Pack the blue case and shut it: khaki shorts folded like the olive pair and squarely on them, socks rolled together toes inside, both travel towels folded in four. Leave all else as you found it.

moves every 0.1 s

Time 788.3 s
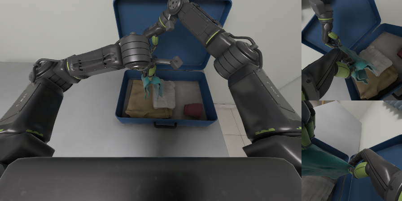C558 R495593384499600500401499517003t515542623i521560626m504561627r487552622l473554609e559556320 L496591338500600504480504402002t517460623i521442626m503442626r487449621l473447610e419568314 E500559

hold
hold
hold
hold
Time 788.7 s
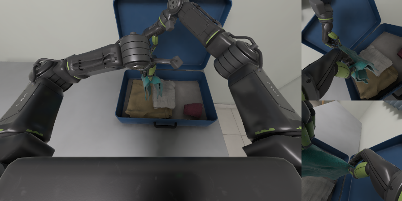C558 R495593384499600500401499517003t515542623i521560626m504561627r487552622l473554609e559556320 L496591338500600504480504402002t517460623i521442626m503442626r487449621l473447610e419568314 E500559

hold
hold
hold
hold
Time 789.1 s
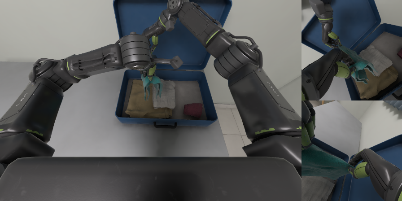C558 R495593384499600500401499517003t515542623i521560626m504561627r487552622l473554609e559556320 L496591338500600504480504402002t517460623i521442626m503442626r487449621l473447610e419568314 E500559

hold
hold
hold
hold
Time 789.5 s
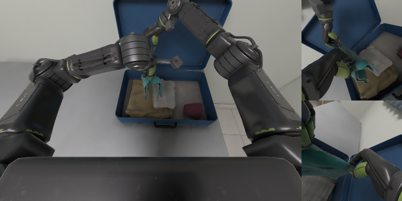C558 R495593384499600500401499517003t515542623i521560626m504561627r487552622l473554609e559556320 L496591338500600504480504402002t517460623i521442626m503442626r487449621l473447610e419568314 E500559

hold
hold
hold
hold
